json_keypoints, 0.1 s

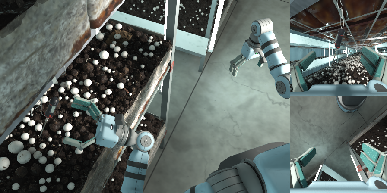R 553 -212 1126, 0 0 -100, 0 100 0, 120. L 365 544 1380, 35 83 44, 93 -37 -3, 120. Camera -166 501 2116, 58 -20 -79, -33 -94 0
{"right": {"points": [553.1, -211.9, 1246.1, 552.8, -281.8, 1126.1, 552.9, -141.8, 1126.2]}, "left": {"points": [323.9, 444.4, 1327.6, 430.4, 518.1, 1377.7, 300.5, 570.0, 1382.3]}}

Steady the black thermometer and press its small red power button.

{"right": {"points": [553.2, -211.8, 1246.1, 553.0, -281.8, 1126.1, 553.1, -141.8, 1126.1]}, "left": {"points": [320.0, 448.9, 1329.0, 430.4, 518.8, 1376.2, 301.0, 563.4, 1405.3]}}
